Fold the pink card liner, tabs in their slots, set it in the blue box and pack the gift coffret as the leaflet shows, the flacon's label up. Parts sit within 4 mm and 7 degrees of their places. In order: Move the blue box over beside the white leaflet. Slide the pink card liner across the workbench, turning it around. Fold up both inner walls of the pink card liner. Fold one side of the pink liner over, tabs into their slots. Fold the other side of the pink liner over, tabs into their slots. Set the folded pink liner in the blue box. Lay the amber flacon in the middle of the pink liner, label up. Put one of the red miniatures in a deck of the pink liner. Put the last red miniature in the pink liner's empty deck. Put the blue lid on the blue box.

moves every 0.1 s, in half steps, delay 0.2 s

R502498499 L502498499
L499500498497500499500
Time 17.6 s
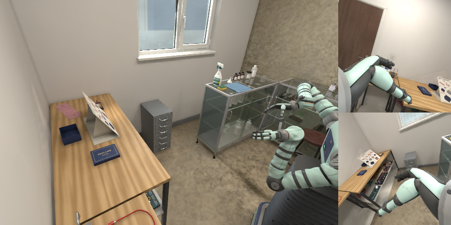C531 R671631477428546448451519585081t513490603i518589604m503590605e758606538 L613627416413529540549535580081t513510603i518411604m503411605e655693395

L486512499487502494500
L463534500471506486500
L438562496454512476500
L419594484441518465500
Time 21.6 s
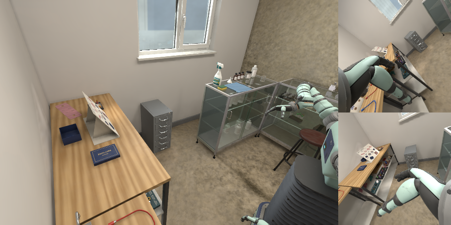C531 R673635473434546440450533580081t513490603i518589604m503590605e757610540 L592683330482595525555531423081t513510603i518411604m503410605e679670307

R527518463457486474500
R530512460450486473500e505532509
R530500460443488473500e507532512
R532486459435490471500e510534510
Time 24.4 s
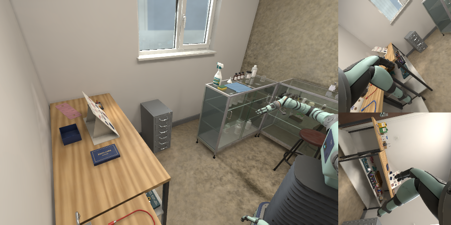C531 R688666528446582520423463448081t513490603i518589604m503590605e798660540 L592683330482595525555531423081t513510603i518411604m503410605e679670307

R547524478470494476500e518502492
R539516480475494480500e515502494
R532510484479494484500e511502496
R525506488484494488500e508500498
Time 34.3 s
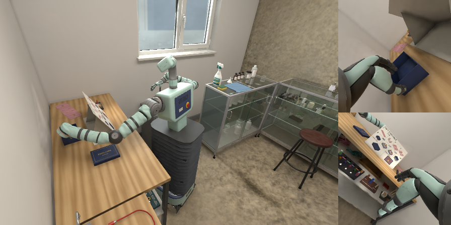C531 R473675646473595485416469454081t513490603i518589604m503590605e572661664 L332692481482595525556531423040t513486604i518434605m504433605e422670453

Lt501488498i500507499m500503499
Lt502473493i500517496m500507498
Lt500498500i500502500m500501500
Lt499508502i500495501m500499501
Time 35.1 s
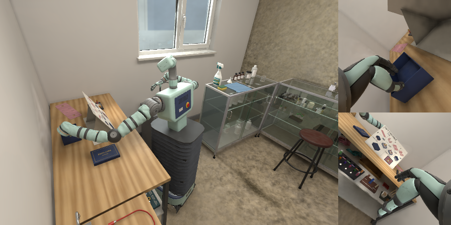C531 R473675646473595485417469454081t513490603i518589604m503590605e572661664 L330693484482595525556531423032t513482605i518438605m504438605e420671455

L506532499
L506534499
L504532501
L504528501
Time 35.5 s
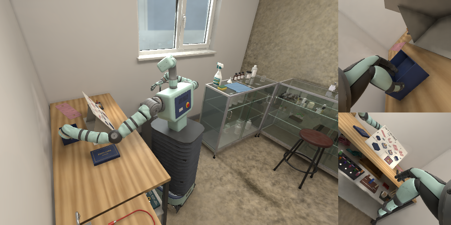C531 R473675646473595485417469454081t513490603i518589604m503590605e572661664 L331700484482595525556531423030t512482604i518440605m504439605e421674456

L502516500
hold
hold
L504496499
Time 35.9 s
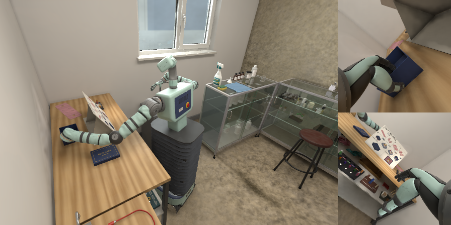C531 R473675646473595485417469454081t513490603i518589604m503590605e572661664 L331705484482595525556531423030t512482604i518440605m504439605e422676457

hold
Lt500497500i500504500m500504500
Lt500495500i500505500m500505500
Li500505500m500505500
Lt500496500i500505500m500505500
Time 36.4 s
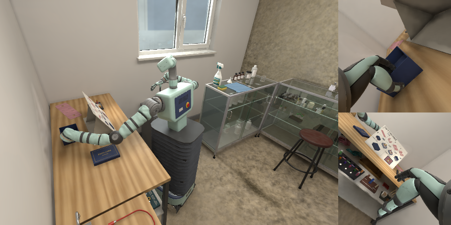C531 R473675646473595485417469454081t513490603i518589604m503590605e572661664 L331705484482595525556531423027t512480604i518441605m504441605e422676457

Lt500496500i500505500m500505500
Lt500496500i500505500m500505500
Lt500496500i500506500m500505500
Lt500496500i500506500m500505500
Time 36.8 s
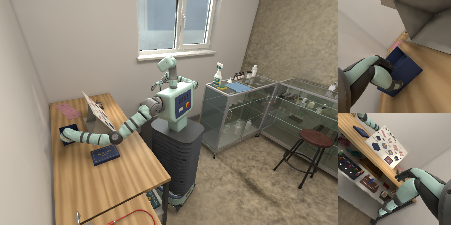C531 R473675646473595485417469454081t513490603i518589604m503590605e572661664 L331705484482595525556531423015t513475604i518447606m504447605e422676457

Lt500496500i500506500m500505500
Lt500496500i500506500m500506500
Lt500496500i500505500m500506500
Lt500495500
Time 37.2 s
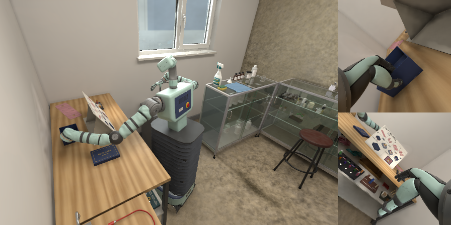C531 R473675646473595485417469454081t513490603i518589604m503590605e572661664 L331705484482595525556531423005t513471604i518454606m504453606e422676457

Lt500498499i500504499m500501499
Lt501492497i499507497m500502498
Lt501486494i499511495m500504497
Lt502483493i499511495m500505497
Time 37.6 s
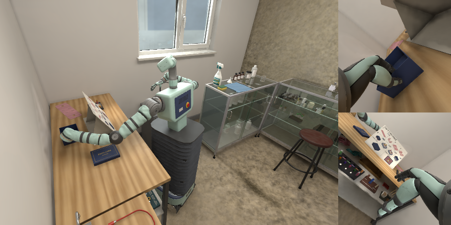C531 R473675646473595485417469454081t513490603i518589604m503590605e572661664 L331705484482595525556531423001t513470605i518456606m504457606e422676457

L502496500500500500500
L504488499
L505464495
L512442486500504500500
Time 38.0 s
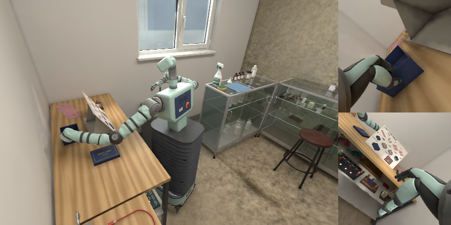C531 R473675646473595485417469454081t513490603i518589604m503590605e572661664 L331705484482595525556531423000t513468604i519458605m503457605e422676457

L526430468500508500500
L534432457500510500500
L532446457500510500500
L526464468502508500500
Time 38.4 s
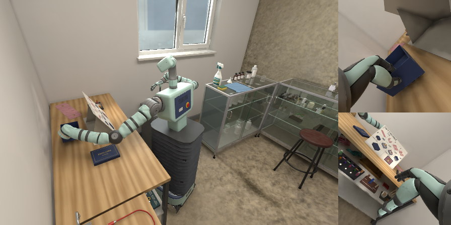C531 R473675646473595485417469454081t513490603i518589604m503590605e572661664 L334693479483595525553530421000t513468604i519458605m503456605e424669450

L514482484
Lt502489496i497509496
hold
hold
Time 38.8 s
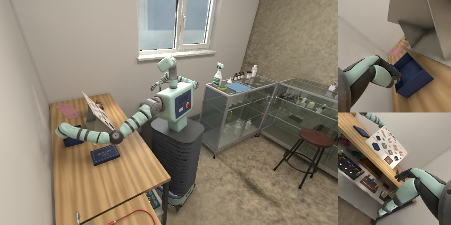C531 R473675646473595485417469454081t513490603i518589604m503590605e572661664 L339687473484595526550531419000t512463602i519460605m503459604e425667448

Lt503491496i501510496
Lt503498499i502503499m500496501
Lt503511502i502490501m500490501
Lt502518502i501483501m500482501
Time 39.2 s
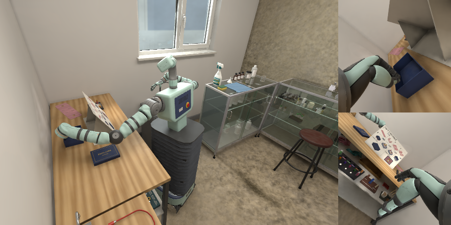C531 R473675646473595485417469454081t513490603i518589604m503590605e572661664 L339687473484595526550531419000t511464603i516459605m503459604e425667448

Li501482501
Li501487500m500489501
hold
hold
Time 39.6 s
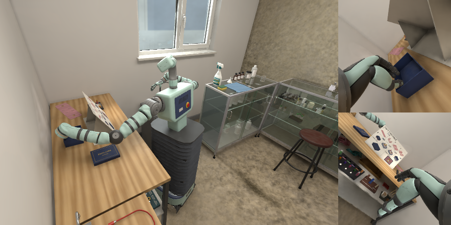C531 R473675646473595485417469454081t513490603i518589604m503590605e572661664 L339687473484595526550531419024t513479605i518443606m503442605e425667448

hold
hold
L500500502500502502500
L499514508502506502500
L498524512502508502500
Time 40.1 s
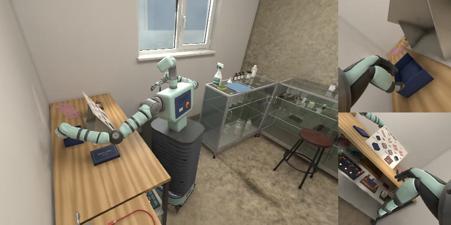C531 R473675646473595485417469454081t513490603i518589604m503590605e572661664 L338687473484595526549531419030t513482604i518439606m503439606e425667448

L498524512503508504500
L499518510505506503500
L501508506
L502500502
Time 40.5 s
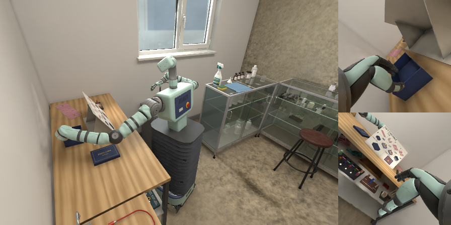C531 R473675646473595485417469454081t513490603i518589604m503590605e572661664 L337693476484594530544534417030t513482604i518439606m503439606e423670451

hold
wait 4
L502496498
hold
hold
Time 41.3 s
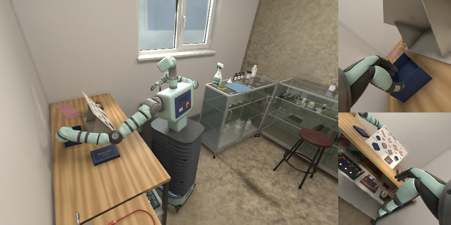C531 R473675646473595485417469454081t513490603i518589604m503590605e572661664 L337694477484594530544534417030t513482604i518439606m503439606e423670452

L503514504
L501534506
L501540504
L500538502
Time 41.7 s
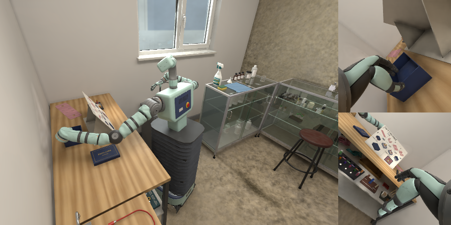C531 R473675646473595485417469454081t513490603i518589604m503590605e572661664 L337696477484594530543534417030t513482604i518439606m503439606e423672453

L502534502
L502530502
L502516500
L504504499
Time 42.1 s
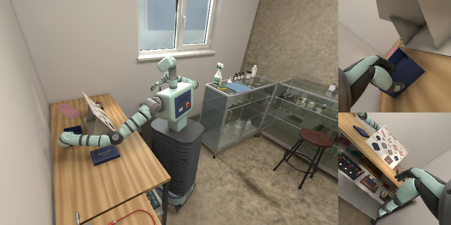C531 R473675646473595485417469454081t513490603i518589604m503590605e572661664 L337705477484594531543535417030t513482604i518439606m503439606e423675455

hold
hold
Lt500497500i500504500m500504500
Lt500494500i500506500m500506500
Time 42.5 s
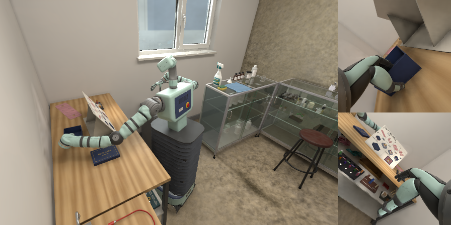C531 R473675646473595485417469454081t513490603i518589604m503590605e572661664 L337707477484594530543534417030t513482604i518439606m503439606e423676455

Li500506500
Lt500495500i500506500m500506500
Lt500496500i500506500m500506500
Lt500496500i500506500m500506500
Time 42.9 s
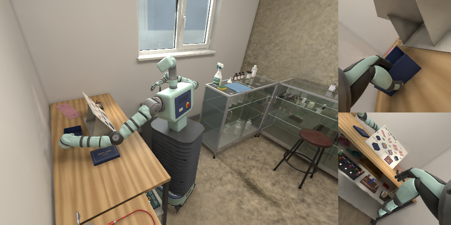C531 R473675646473595485417469454081t513490603i518589604m503590605e572661664 L337707477484594530544534417019t513476604i518445606m503445606e423676455

L502496500t500496500i500507500m500506500
Lt500496500i500507500m500506500
Lt500496500i500507499m500506499
Lt500495500m500506499
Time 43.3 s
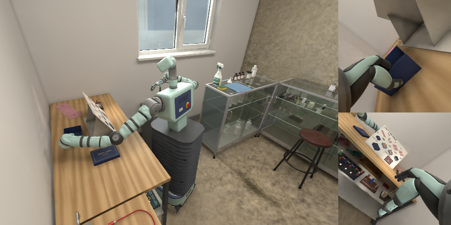C531 R473675646473595485417469454081t513490603i518589604m503590605e572661664 L337707477484594530544534417007t513472605i518453606m503453606e423676456

Lt500495500i500502499
Lt500496499i499503499m501501499
Lt501488495i499508497m501503498
Lt502480491i498514494m501507496
Lt502479490i498515493m500508496
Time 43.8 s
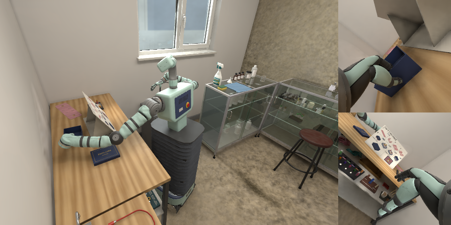C531 R473675646473595485417469454081t513490603i518589604m503590605e572661664 L337707477484594530543534417000t513469605i518456605m503456605e423676456

L502494500t502479490i497515493m500508496
L502482500i495513494
L502470500
L504460499t503479491
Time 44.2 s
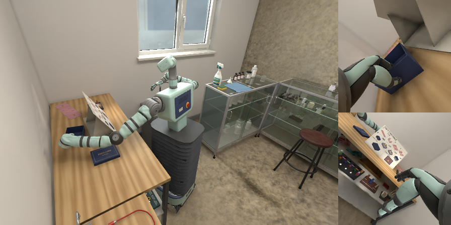C531 R473675646473595485417469454081t513490603i518589604m503590605e572661664 L337707477484594530544534417000t513468604i519459605m503457605e423675455

L506450497500498500500
L509448491500496500500
L510452486500496500500
L508458487500496502500
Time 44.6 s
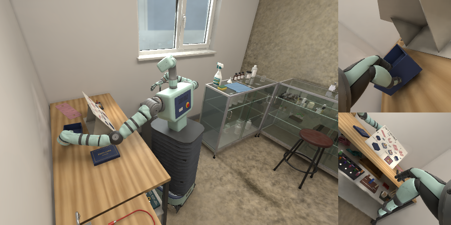C531 R473675646473595485417469454081t513490603i518589604m503590605e572661664 L337698477484594530545534417000t513468604i518458605m502457605e424672452

L509470491
L505480495502498500500
hold
hold
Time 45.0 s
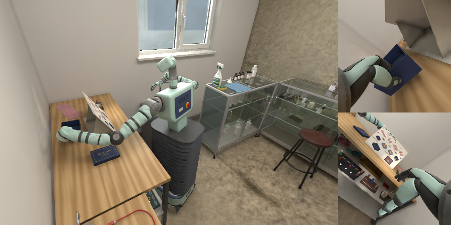C531 R473675646473595485417469454081t513490603i518589604m503590605e572661664 L339691474483594529546534418000t513468604i518458605m502457605e425670449

hold
B501499502
B502497508
B504494516
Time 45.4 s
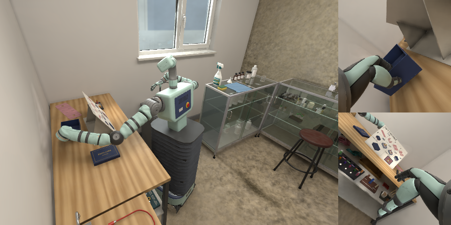C531 R472675646473595485417469454081t513490603i518589604m503590605e572661664 L339691474483594530547534419000t513468604i518458605m502457605e425670449

B507491524
B510488531
B512484539
B513482547
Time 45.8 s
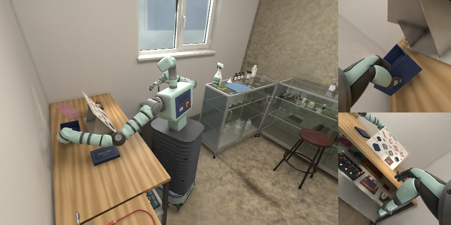C531 R466675647474595484419469450081t513490603i518589604m503590605e563661672 L343691467481594529552534422000t513468604i518458605m502457605e432670447

B515480553
B518477559
B520475565
B521474569
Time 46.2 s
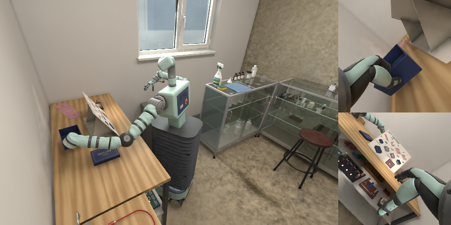C531 R450675648477595480428469438081t513490603i518589604m503590605e540661688 L355691452477594525563534430000t513468604i518458605m502457605e447670445

B522473573
B523472576
B524471578
B525470579
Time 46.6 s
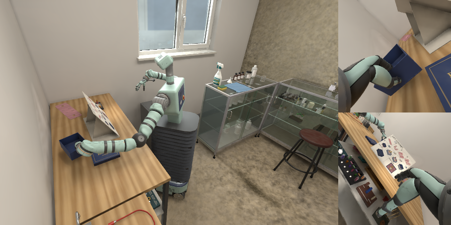C531 R426675645482595475443469424081t513490603i518589604m503590605e505661704 L377691433472594520577534446000t513468604i518458605m502457605e469670447

B525470580
B524470580
B524471579
B524471577
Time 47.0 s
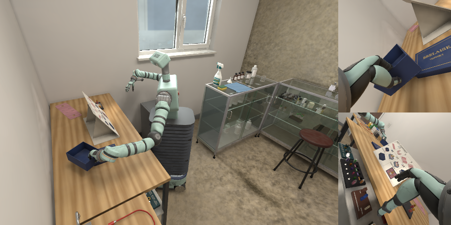C531 R401675636488595471464469412081t513490603i518589604m503590605e462661713 L406691418468594512588534466000t513468604i518458605m502457605e492670454

B522472573
B521474569
B520476565
B518478560
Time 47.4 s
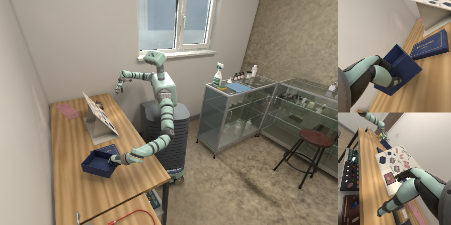C531 R380675622495595470485469406081t513490603i518589604m503590605e423661711 L436691411466594504593534488000t513468604i518458605m502457605e510670466

B516480554
B514482548
B512484541
Lt504479491i498514493m502508495 B510487533
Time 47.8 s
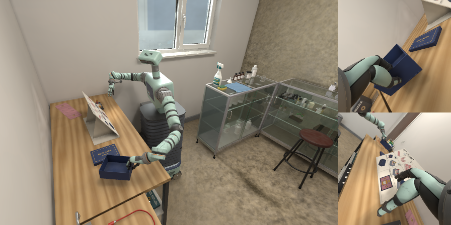C531 R367675607501595469503469405081t513490603i518589604m503590605e394661703 L459691410466594498594534505000t513468604i518458605m502457605e523670477

B507490525
B505493517
B503497509
hold
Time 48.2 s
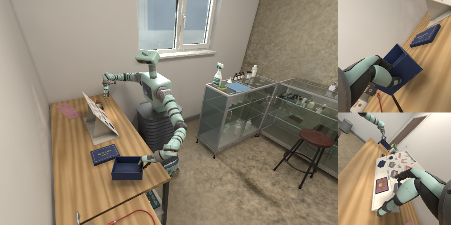C531 R361675599504595469512469406081t513490603i518589604m503590605e381661698 L472691411466594495593534514000t513468604i518459605m505457605e528670483

hold
hold
hold
hold
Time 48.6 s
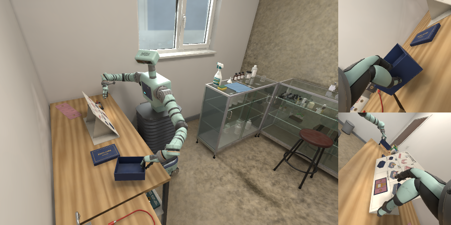C531 R361675598504595470513469406081t513490603i518589604m503590605e380661697 L473691411466594495593534515000t513468604i519459605m505457605e528670483

hold
Ri499500500m500494500
Ri498500500m500472495
Ri496500500m501453477
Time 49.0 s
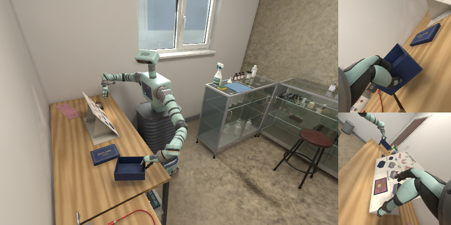C531 R360675598504595469513469406081t513490603i518589604m503590605e380661697 L473691411466594495593534515000t513468604i519459605m505457605e528670483

Ri496500500m502456463 Lt504478490
Rm503475466
Rm501492480
Rm500498493
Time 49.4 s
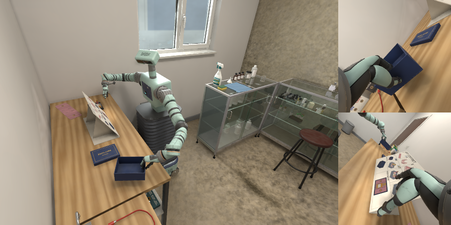C531 R360675598504595469513469406063t513490603i514589604m505540578e380661697 L473691411466594495593534515000t513468604i519459605m505457605e528670483

Rm500499495
R499498503t500502501i500497501 L501496506500502500500
R489498509502504499500t500508501i500492499 L497496520500508500500
R475500516503508496500t500511498i500488494 L494496535498518501500
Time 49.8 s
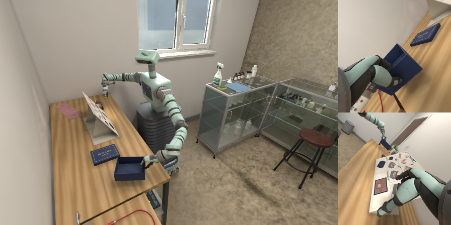C531 R360675598504595469513469406060t513489603i513588604m505537564e380661697 L473691411466594495593534514000t514468604i519459605m505457605e528670483

R463502523504512495500t500512494i500488489 L491494551498526501500
R453504526504516495500i499491487 L489494559500530500500
R446504530505518493500i500497494 L487494562500532500500
R442504532505518493500t497498492i500498496 L487496562500532500500
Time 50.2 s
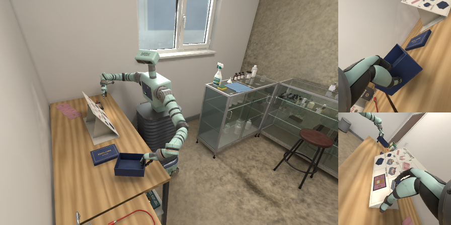C531 R354676601505596472505471404039t513503602i513573597m505536563e381659698 L471691420466594499594534500000t514468604i519459605m505457605e530671485

R441504530506520494500 L488498564500534500500t505478490m499508495
R439506527508520493500t499498489 L488496564500534500500
R438508521508520493500t499501493 L488496561502532499500
R439510513508522493500t499501500i500498500 L488496561502532499500
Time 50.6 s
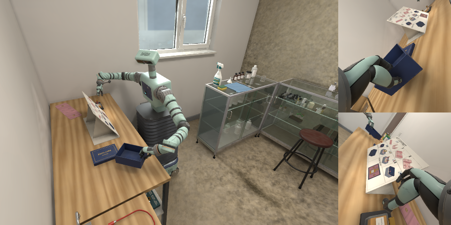C531 R341677608507597475489476404034t514507597i513569592m505536563e379656698 L468691434468594507591533476000t514468604i519459605m505457605e533672487

R438514505508522493500t500507500i501493498m500500498 L486496565501534502500
R439516497508522493500t500501498i500501500m500500499 L485498568501534502500
R442516491508520493500m500500501 L480498571500534500500
R443518484506520494500t500498497i499504501m500500501 L475498578500532500500
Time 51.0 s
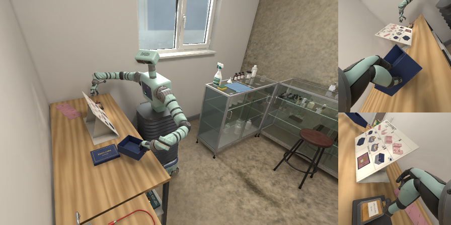C531 R326681610509597480473483405028t513510595i514565591m505537562e374656693 L465691448471595514583532455000t514468604i519459605m505458605e534672488

R443520477506520494500 L471500583502530499500
R447522470506520494500 L464500584502528499500
R448522469506520494500 L459500582501522502500e483524503
R448522469508520493500 L454502583501516502500e478530505
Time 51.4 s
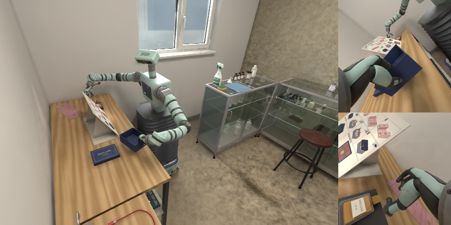C531 R313685606513598483458490410031t513509591i513569591m505536562e368658682 L459691465476595520571531436000t514468604i519458605m505458605e534673488

R448524467509520495500 L452504582503512501500e475528505
R449524466507520496500 L451504580503510501500e472528504
R455528465504518495500 L448506579501508502500e468532504
R461532462503514498500 L449504577501506502500e463530503
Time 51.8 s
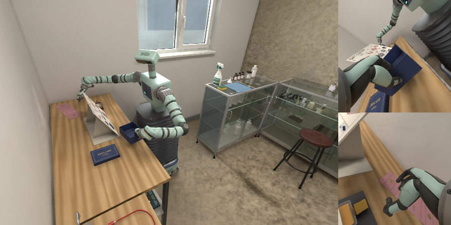C531 R301691599516598487444498417032t513509591i513569591m505536562e362659668 L449693483479595523563531429000t514468604i519458605m505458605e529680489

R469540460503508498500 L451504576501506502500e460530502
R479544462503504501500 L452510570501506502500e457530505
R487542464501504502500 L465524549e466532512
R492536470 L481536527501502502500e478530519
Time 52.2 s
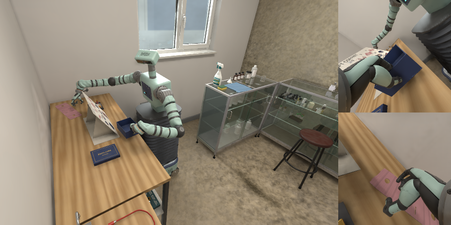C531 R293700591519597488437502422032t513509591i513569591m505536562e359661653 L438695499480595524559531425000t514468604i519458605m505458605e521686490

R496530477 L491538512e487526518
R497518483 L497534502e493520516
R500508491 L500528500e494516515
R502500499 L501520502i498513494e497512511
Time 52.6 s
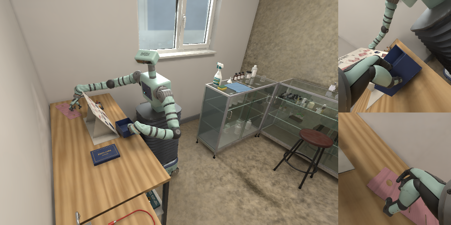C531 R291708584518598488436502423032t513509591i513569591m505536562e359662645 L433703504480595525557532424000t515468604i519458605m505458604e519692494

L501510502e496506505
Le496502500
Li500515493
hold
